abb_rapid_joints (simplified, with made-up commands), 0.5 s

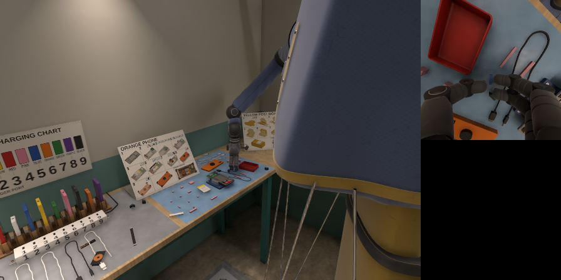R joints 73 83 -119 109 -46 -16 17, 427 -620 25, 0 0 -100, -7 100 0, 10, tips 0 -18 158, 15 14 160, -15 14 160. Torso joints 919. Base. Camera 155 648 676, 30 -89 -33, -95 -30 -5
MoveAbsJ [72.5,82.9,-118.5,109.3,-46.3,-16.1,16.6], v10, fine, tool0;
g_MoveTo 10.0;
Set_thumb [0.0,-18.3,157.9];
Set_index [15.2,14.2,159.8];
Set_middle [-15.2,14.2,159.6];
Set_torso [918.7];
Set_base [0.0,0.0,0.0];

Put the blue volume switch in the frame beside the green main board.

MoveAbsJ [71.9,82.5,-118.5,108.9,-45.6,-16.2,16.6], v10, fine, tool0;
g_MoveTo 8.1;
Set_thumb [0.0,-15.7,158.3];
Set_index [15.2,14.8,160.0];
Set_middle [-15.2,14.1,159.8];
